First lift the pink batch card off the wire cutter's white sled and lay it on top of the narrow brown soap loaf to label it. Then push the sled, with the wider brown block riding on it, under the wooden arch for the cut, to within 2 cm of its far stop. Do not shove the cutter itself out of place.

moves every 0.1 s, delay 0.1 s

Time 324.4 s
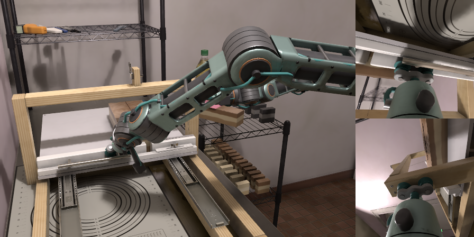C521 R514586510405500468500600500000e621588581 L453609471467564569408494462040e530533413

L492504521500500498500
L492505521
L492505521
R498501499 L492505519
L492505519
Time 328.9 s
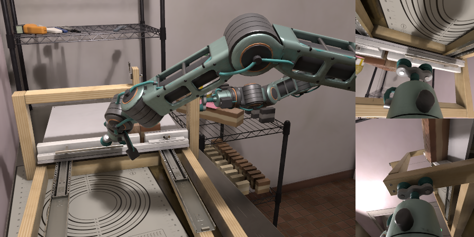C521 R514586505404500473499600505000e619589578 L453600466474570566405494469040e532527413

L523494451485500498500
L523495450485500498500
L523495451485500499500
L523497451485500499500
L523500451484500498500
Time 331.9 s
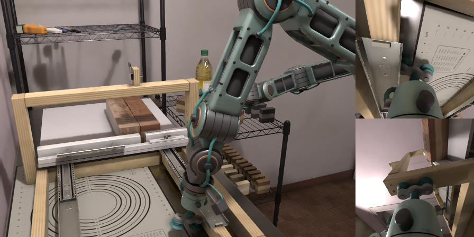C521 R514586509406500465499600504000e620587582 L501629412481598506405483475040e540506418

R502502495499498499500 L515502499
hold
hold
hold
R503502492499501499530 L499500493
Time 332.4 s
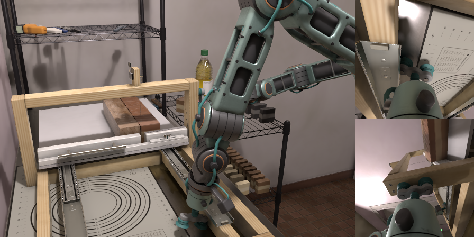C521 R513586510407501462499600503000e621586583 L504629412481598506405483474040e540505419

R502502493 L491499490e499502493
R502502493 L483494491501501501500
R503503494 L481488493502499502500
R504501501500501500500 L484475497503497503500
R509500507 L487462504505496503500
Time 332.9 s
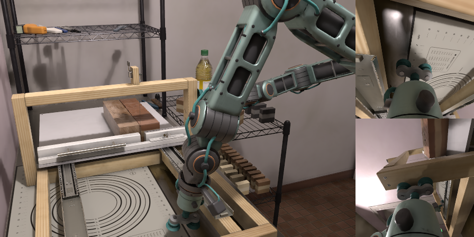C521 R514587508407501462500600503040e621587582 L497625408480598508405483473040e541504415

R514499509 L488454505507495503500
R518499508500500498500 L489451502508495503500
R522497507502500496500 L492450496509497502500
R525496509503500494500 L495451492510499502500
R527495510503500493500 L499455491510500501500
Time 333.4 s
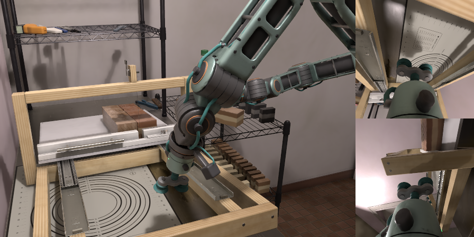C521 R523586513407505463504600505040e626586589 L491599409474595520408483464040e553490408

R527495511503500493500 L501460491509500501500
R521496509502500494500 L501470494507501501500
R514498506501500496500 L500480496505501500500
R506500503501500498500 L499491497
hold
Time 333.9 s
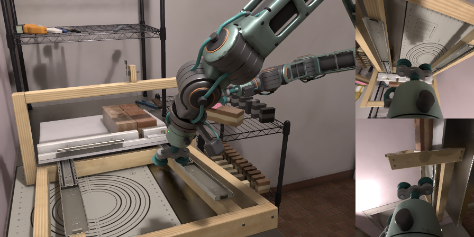C521 R535584517408516464514599508040e634579598 L492582405473591532408486463040e564483398

hold
hold
hold
hold
hold
L501498501
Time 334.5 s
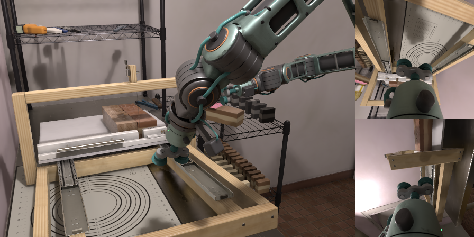C521 R535584517408516464514599509040e634579598 L492582405474591532408487463040e564483398

hold
hold
hold
L500500500
R498500500 L499500502
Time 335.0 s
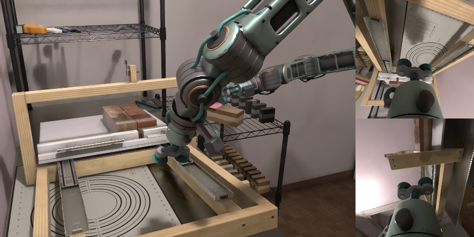C521 R535584517408516464514599509040e634579598 L492582405474591532408487463040e565482398

R491500501497500502500 L496502508502500500500
R483500503494500503500 L490504516504500501500
R473501505490500504500 L484506526505501501500e489512496
R467502506488501506460 L480508533507501500500
R467502503491501505500 L477508535508500500500
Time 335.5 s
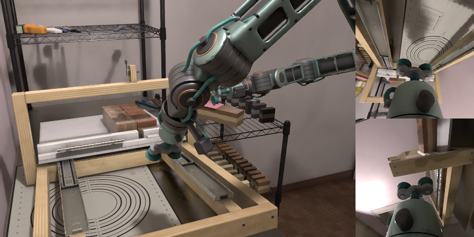C521 R525584519408508463509600498040e632582595 L487584414473588538408488463040e562485397

R472500498494501503500 L477509536508501501500
R478500495 L478509537508501502500
R483500494 L478508537508501501500
R486500495 L478508537508500501500
R489500496 L479509536508500502500
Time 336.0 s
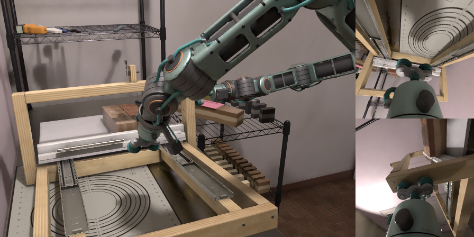C521 R512585517407501463505599490000e624585587 L474588434474582551407493463040e551496398

R494500498 L480509534507500502500
L482509531506500502500
L482510529505500501500
L482510527505500501500
R498500498501499501500 L483509527505499502500
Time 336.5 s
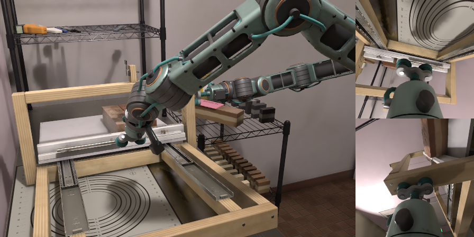C521 R511585517407501463505599490000e622585585 L465593452472575560407496462040e542507404

R498500496502499501500 L484509527505499502500
R499500494503499501500 L484510527505499502500
R501500492504499502500 L483511527505499502500
R502500490505499502500 L484510526504499502500
R502500489506499503500 L485509524504499501500
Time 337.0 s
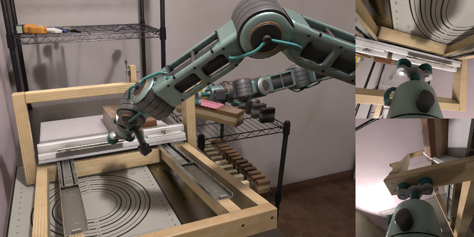C521 R511585516407501464505599491000e622585584 L456598468469568566408496461040e535518411

R503500489507498503500 L488507521504500501500
R503500489506498503500 L491506515503500501500
R504500488506498503500 L495503506
R504500488506498502500 L499500501501499501500
R504500489505497502500 L500499498
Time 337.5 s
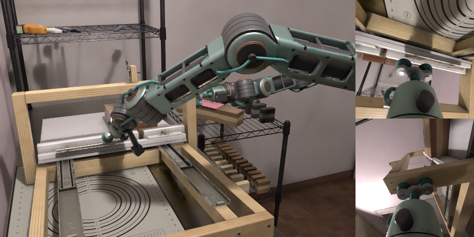C521 R512585514406501465502600497000e621585584 L451601477468565569408497460040e531527417

R504501490505497502500
R504501491504498502500
R504501492504498502500
R503500493
hold
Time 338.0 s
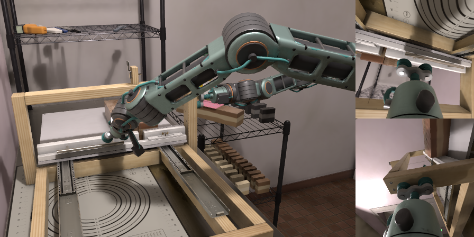C521 R513585511406501465500600502000e621585583 L451601477467564569409496459040e531527417

hold
hold
R503500496
hold
L500499497
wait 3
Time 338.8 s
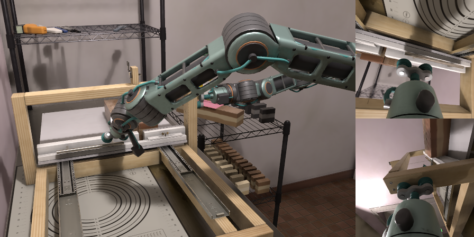C521 R513585511406501465500600503000e621585583 L451601477467564569409496459040e531527417

L498503505500501500500
L496506511
L494509516500502500500
L493510517
L494511513500501500500
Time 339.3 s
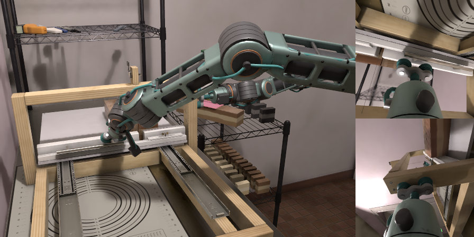C521 R513585511406501465500600503000e621585583 L449604482469565569408496462040e530531421

L496510509
L498511505
L500513502
L501514499
R502500497 L502515496
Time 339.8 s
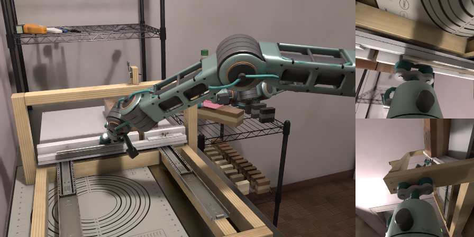C521 R513585510407501464500600504000e620585583 L447607486468564570408496462040e529538425

L503515494
R501500498 L503514493
R502500497498499500500 L503514494
R502500496498500499500 L504514492
R502500496 L504514491
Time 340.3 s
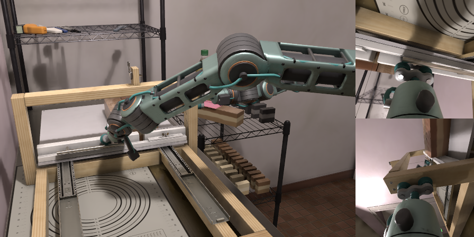C521 R513585509406501465499600505000e620585582 L448607484469564570408496462040e529538424

R502500496497500499500 L504514491500501500500
R502500496497501499500 L503514494
R502500497
hold
R502500497 L502514498
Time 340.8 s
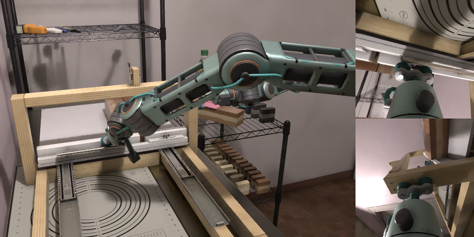C521 R514585509406501465499600505000e620585582 L449608482469564570407496462040e529537422

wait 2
L502513497
L503513496
L503512494
L503511494
L503511494
L503511495500500500500
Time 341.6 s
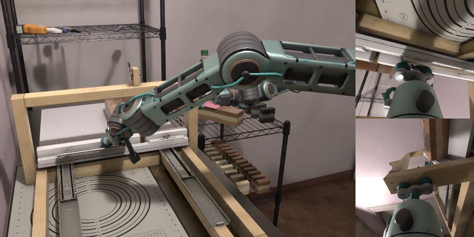C521 R514585508406501465499600505000e620585582 L449608480469564570407496463040e529536421

hold
hold
L502511498
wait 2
L502509497
L502508496
L502507496
L502506496
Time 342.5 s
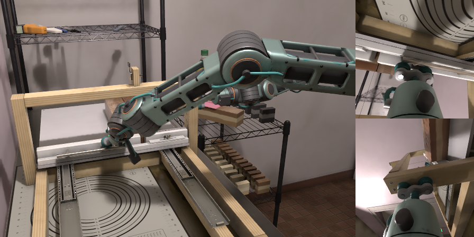C521 R514585509406501465499600505000e620585582 L449608480469564570407497462040e529536420

L502506497
hold
hold
L502504498
L502501498
L501500499
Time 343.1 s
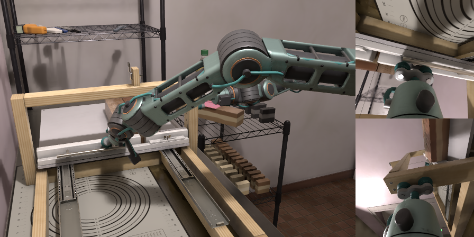C521 R514585508406501465499600505000e620585582 L449607479469564570407497462040e529535420

L501500499
L501501499
hold
hold
L501497500
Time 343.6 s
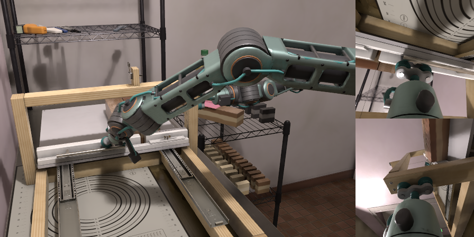C521 R514585508406501466499600505000e620586582 L450606479469564570407496463040e529534420

L501492500
L501487497
L502484492
L505480484
L507477477498500500500
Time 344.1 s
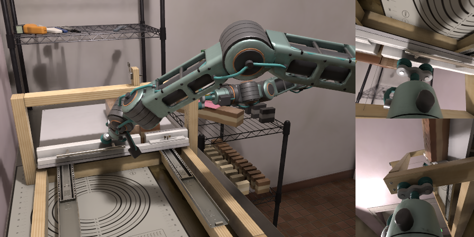C521 R514585508406501466499600505000e620586582 L450602478469564570407496463040e530530418

L510477470495499499500
R502501497500499500500 L512479464491498498500
R502502497 L515480460488498497500e517463487
R502502496501498500500 L515481457486498496500
R502503496502498500500 L514483459487499496500
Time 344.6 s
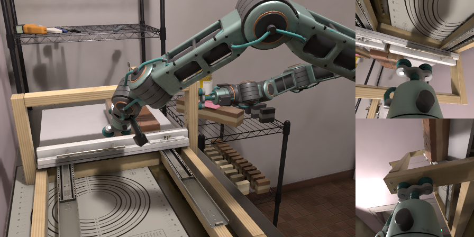C521 R514585508406501466499600505000e620585582 L456590461469573561408494461040e538512410

R502503496503498500500 L512485464488499497500
L508489472490499498500
L505492481493499498500
L502496490
hold
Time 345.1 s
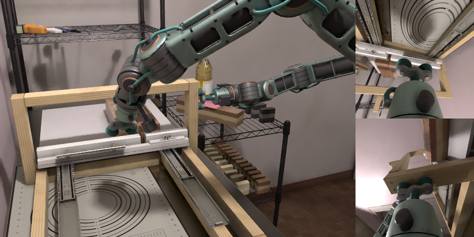C521 R514585508406501465499600505000e620585582 L462582444471584545409490460040e545500409

hold
L500501499
R501503495503498500530
hold
R502503495
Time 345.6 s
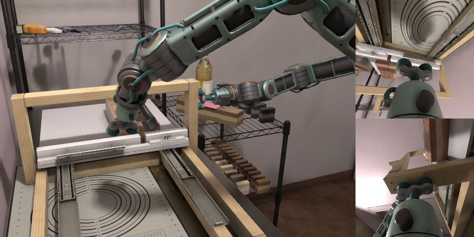C521 R514585508406501465499600505000e620585582 L462582444471585544409490460040e545499409

hold
hold
hold
R501500501 L501499501
hold
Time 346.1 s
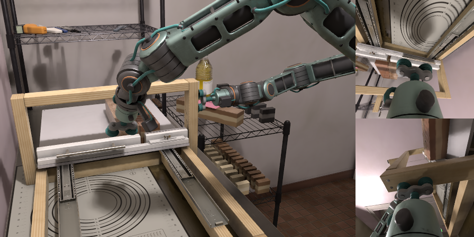C521 R514586507407502464499600507040e620585582 L462582443471585544409490460040e545499409

R500500499
hold
R501500500 L500500500
R504500501
R508500503
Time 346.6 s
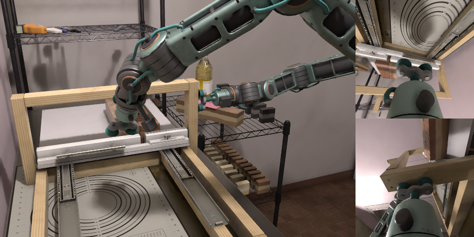C521 R514586507407502464499600507040e620585582 L462582443471585544409490460040e545499409

R512500504
R515500506
R520499508
R523499510
R521500509
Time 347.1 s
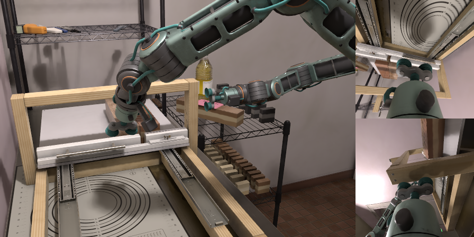C521 R523586510407502464499600507040e625586587 L462582443471585544409490460040e545499409

R515500506
R508500503
hold
hold
hold
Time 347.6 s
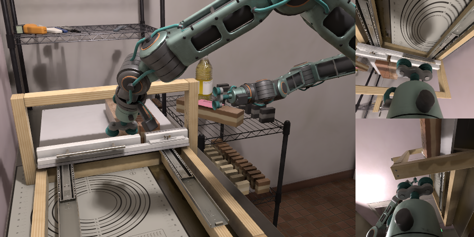C521 R528586512407502464499600507040e630586591 L462582443471585544409490460040e545499409

hold
hold
hold
hold
hold
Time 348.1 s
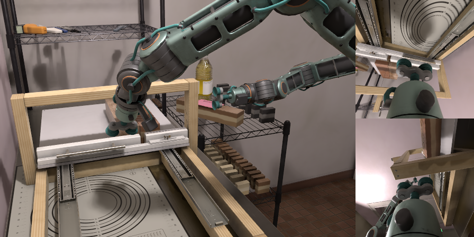C521 R528586512407502464499600507040e630586591 L462582443471585544409490460040e545499409

hold
hold
hold
hold
hold
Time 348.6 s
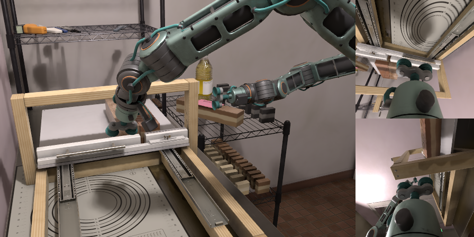C521 R528586512407502464499600507040e630586591 L462582443471585544409490460040e545499409

done
